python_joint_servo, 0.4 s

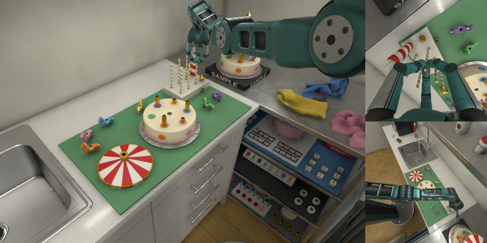R joints 27 63 31 -25 -57 -140, 652 -332 165, 6 -4 -100, -51 86 -6, 2, tips 0 -9 152, 8 5 152, -8 5 152. Torso joints 806. Base. Camera 30 408 654, 51 -55 -66, -71 -70 2
arm.servo_j([0.466, 1.099, 0.547, -0.429, -1.002, -2.446])
arm.gripper.move(0.002)
arm.move_thumb(0.000, -0.009, 0.152)
arm.move_index(0.008, 0.005, 0.152)
arm.move_middle(-0.008, 0.005, 0.152)
torso.move(0.806)
base.move(0.000, 0.000, 0.000)

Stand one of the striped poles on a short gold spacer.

arm.servo_j([0.472, 1.080, 0.734, -0.391, -1.161, -2.532])
arm.gripper.move(0.028)
arm.move_thumb(0.000, 0.015, 0.135)
arm.move_index(-0.023, -0.013, 0.125)
arm.move_middle(0.022, -0.013, 0.126)
